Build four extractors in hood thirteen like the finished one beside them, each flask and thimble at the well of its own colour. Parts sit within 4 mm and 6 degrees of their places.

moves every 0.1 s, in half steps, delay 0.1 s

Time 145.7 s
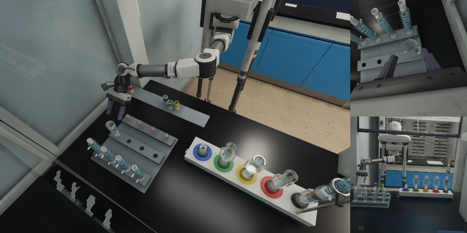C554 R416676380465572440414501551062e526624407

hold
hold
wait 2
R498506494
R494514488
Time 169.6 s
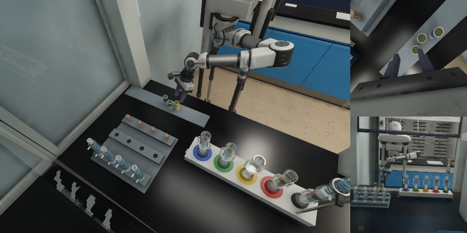C554 R495687418470594485456500590044e600616409

R490514512
hold
hold
hold
R502510500
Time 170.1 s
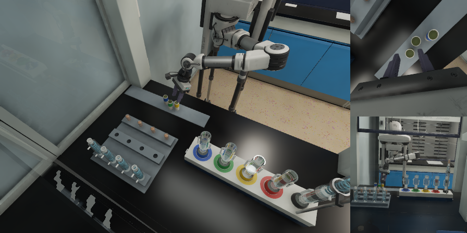C554 R494689419470594485456500590044e598617408

R502524500
R500540500
R498546500
R500542500
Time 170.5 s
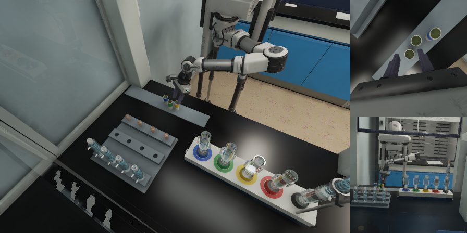C554 R494697420470594485456500590044e597621406

R502532500
R502516500
R500506500
hold
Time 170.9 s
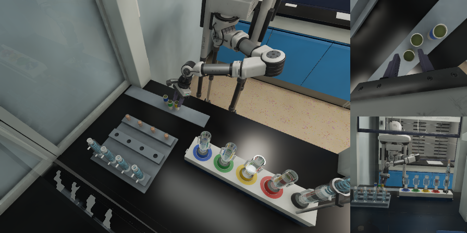C554 R494700420470594485456500590044e597623406

R500500500500500500482
hold
hold
hold
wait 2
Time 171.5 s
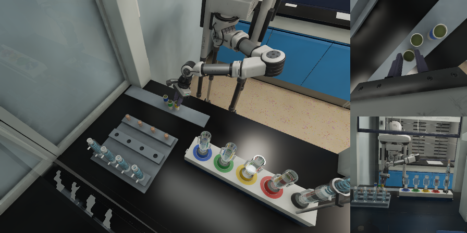C554 R494700420469594485456500590027e597623406

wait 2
R500488500
R500472500e502474506
R502450498e510464510
R508434492
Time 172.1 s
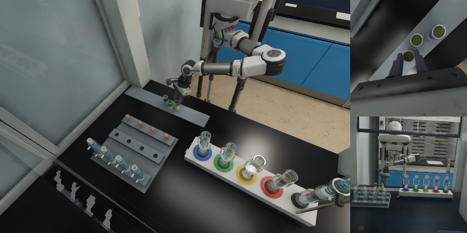C554 R494697419470594485456500590027e598619407

R527424471500496500500
R545426449500490500500
R560432434500484500500
R564440428500482500500
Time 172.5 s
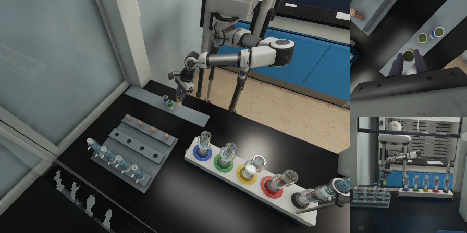C554 R500682412470594484452500588027e609612415

R566446424500480500500
R566448422502480500500
R568450418500478500500
R568452418500478500500
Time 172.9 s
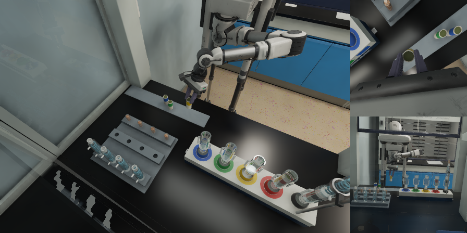C554 R516669394473594480438499579027e620610424

R566456416500478500500
R566456416500476498500
R566456414500476498500
R564456414500476500500
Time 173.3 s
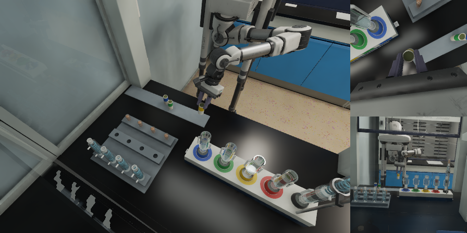C554 R529660377477594476426499568027e624608429

R564458414498476500500
R562458412498476500500
R560458412498476498500
R560458410500476500500
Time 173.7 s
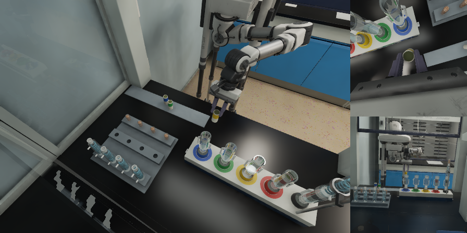C554 R541653361481594473417499556027e624606430

R558458410500476500500
R559460408500476500500
R557462407498478498500
R555464405498478498500
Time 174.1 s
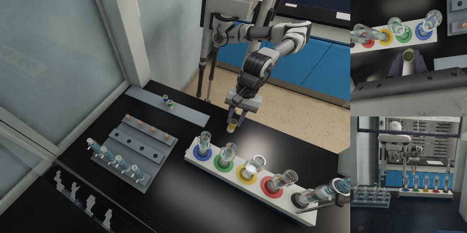C554 R553645342486595471409499541027e619604426

R553464403498478500500
R551468403498478500500
R544478411498482500500
R536488423500488498500
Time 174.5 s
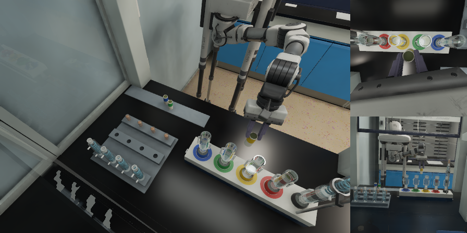C554 R564638323491595469404500527027e608603418

R526500445500494498500
R517508464
R508508482
R502504494498500500500
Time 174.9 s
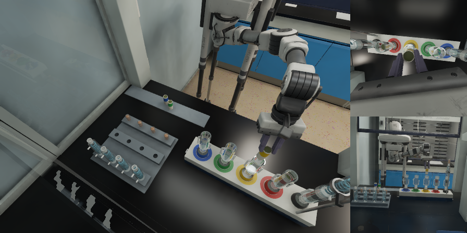C554 R569638312493595469403500523027e602605413

hold
R500500500
R498500500
R498510500
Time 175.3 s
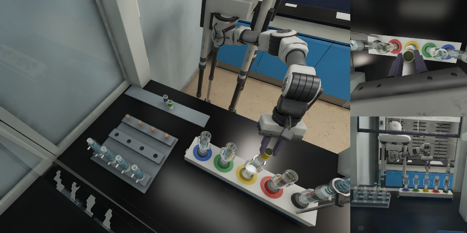C554 R569638312493595468403500523027e602605413

R498520500
R500532500
R500538498
R500542500
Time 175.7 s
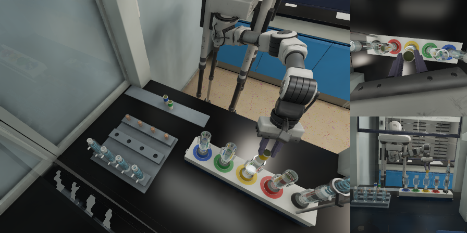C554 R568643312493595468403500523027e604608413

R500542500
R500538500
R500532500
R500524500
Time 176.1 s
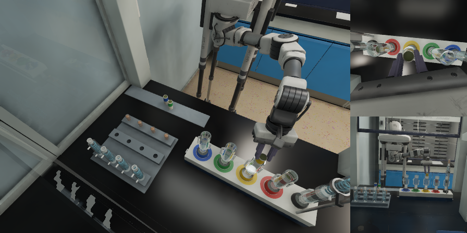C554 R568651312493595468403500523027e606611413

R500518500
R500510500
hold
hold
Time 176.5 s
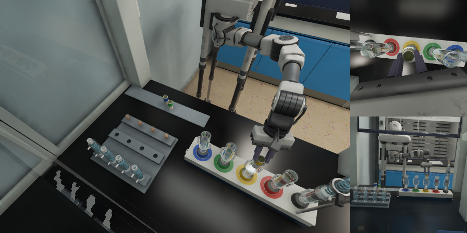C554 R568654312493594468403500523027e607612413

R500500500500500500509
hold
hold
hold
hold
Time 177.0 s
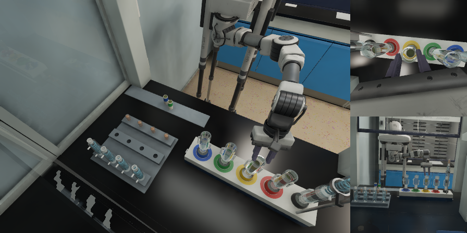C554 R568654312493594468403500523036e607612413

hold
hold
R500488500
R498476504
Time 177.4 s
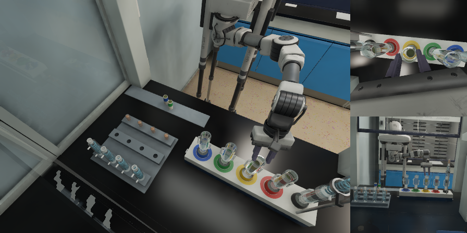C554 R568654312493594468403500523036e607612413

R485466520500502500500
R473468537500504500500
R454480561500506500500
R444498579500510500500
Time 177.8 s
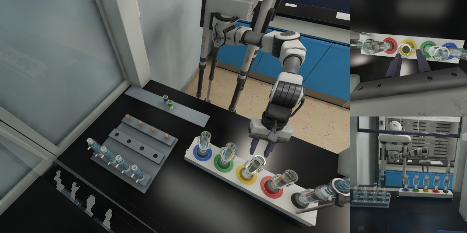C554 R563648319492594468403500525036e609608417

R436514586500512500500
R434520588500512500500
R432526588500512500500
R432528588502514502500
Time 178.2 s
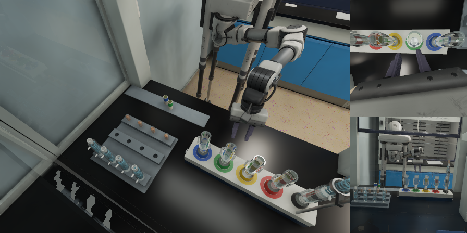C554 R550651337490594468406501533036e616605423

R434532586502514502500
R434532586502512500500
R434534586500512500500
R432532584500512500500
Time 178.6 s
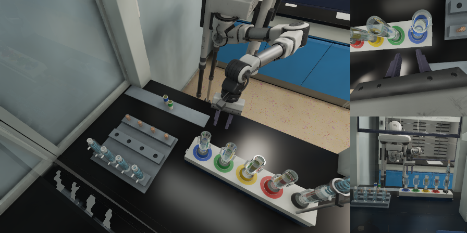C554 R536657355487594469409501542036e618605425

R434534584502512502500
R434536584502512500500e490512486
R434536584502514500500e489538474
R434536584500514500500e483538470
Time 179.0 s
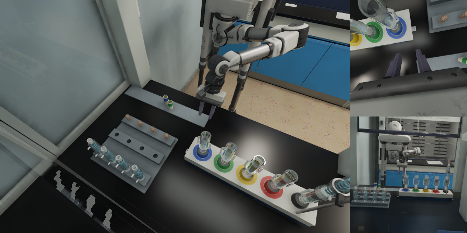C554 R521665374483594471414500551036e617607422

R434536584500512500500e475522471
R434536584500512500500e465504473
R432536584502512500500
R434536582502512500500
